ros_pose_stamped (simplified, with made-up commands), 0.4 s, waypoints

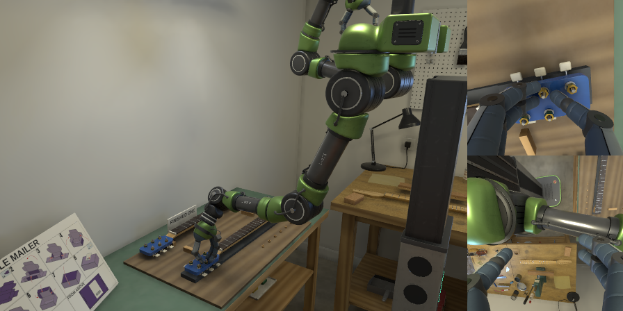R 222 -274 1747, -17 4 -98, 99 0 -17, 90, tips 0 -54 146, 12 53 147, -12 53 147. L 575 227 930, 0 0 -100, 34 94 0, 13, tips 0 15 145, 12 -14 146, -12 -14 147. Base. Camera -177 1191 1672, 53 -81 -27, -84 -55 1
right_pose: {position: {x: 0.2223, y: -0.2741, z: 1.7473}, orientation: {x: -0.705, y: -0.704, z: 0.046, w: 0.076}}
right_gripper: {position: 0.0899}
right_thumb: {thumb_x: 0.0000, thumb_y: -0.0540, thumb_z: 0.1458}
right_index: {index_x: 0.0115, index_y: 0.0530, index_z: 0.1468}
right_middle: {middle_x: -0.0115, middle_y: 0.0530, middle_z: 0.1468}
left_pose: {position: {x: 0.5747, y: 0.2270, z: 0.9302}, orientation: {x: 0.174, y: 0.985, z: -0.002, w: 0.000}}
left_gripper: {position: 0.0127}
left_thumb: {thumb_x: 0.0000, thumb_y: 0.0154, thumb_z: 0.1454}
left_index: {index_x: 0.0115, index_y: -0.0144, index_z: 0.1464}
left_middle: {middle_x: -0.0115, middle_y: -0.0145, middle_z: 0.1466}
base: {forward: 0.0000, left: 0.0000, turn_left: 0.000}

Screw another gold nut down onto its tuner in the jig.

right_pose: {position: {x: 0.2224, y: -0.2741, z: 1.7471}, orientation: {x: -0.705, y: -0.704, z: 0.046, w: 0.076}}
right_gripper: {position: 0.0901}
right_thumb: {thumb_x: 0.0000, thumb_y: -0.0543, thumb_z: 0.1458}
right_index: {index_x: 0.0115, index_y: 0.0526, index_z: 0.1468}
right_middle: {middle_x: -0.0115, middle_y: 0.0526, middle_z: 0.1468}
left_pose: {position: {x: 0.5740, y: 0.2270, z: 0.9260}, orientation: {x: -0.323, y: 0.946, z: 0.004, w: -0.001}}
left_gripper: {position: 0.0022}
left_thumb: {thumb_x: 0.0000, thumb_y: 0.0104, thumb_z: 0.1454}
left_index: {index_x: 0.0115, index_y: -0.0094, index_z: 0.1465}
left_middle: {middle_x: -0.0115, middle_y: -0.0094, middle_z: 0.1467}
base: {forward: 0.0000, left: -0.0001, turn_left: 0.000}
